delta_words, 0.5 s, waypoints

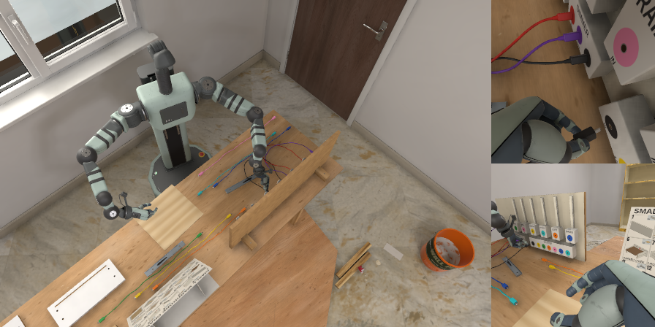R -383 1691 666, 44 62 65, 83 -1 -55, 15, tips 13 20 104, 13 59 105, 5 37 62, -8 34 55. L 199 1832 836, 11 59 -80, -42 -70 -57, 0, tips 13 -33 104, 13 -53 105, 6 -38 52, -8 -36 47. Base. Camera 1892, 4 88 48, 100 -5 0

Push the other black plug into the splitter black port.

R open 1t500500500i500500500m500499500r500500500 L left 1 down 1 near 2 cw 1 open 1t502485494i503515495m500500500r500500500 B500500500
